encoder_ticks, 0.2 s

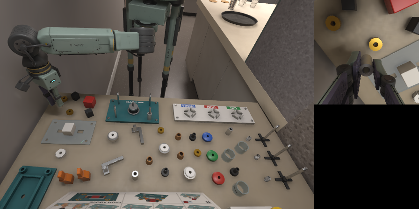R joints -18 115 92 74 66 95 -40, 772 -213 84, 0 0 -100, 29 96 0, 18. Torso joints 577. Base. Camera 1129 225 571, -68 -8 -73, -21 97 9
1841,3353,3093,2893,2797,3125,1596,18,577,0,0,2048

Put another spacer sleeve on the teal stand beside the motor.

1754,3352,3018,2937,2804,3176,1612,12,577,0,0,2048
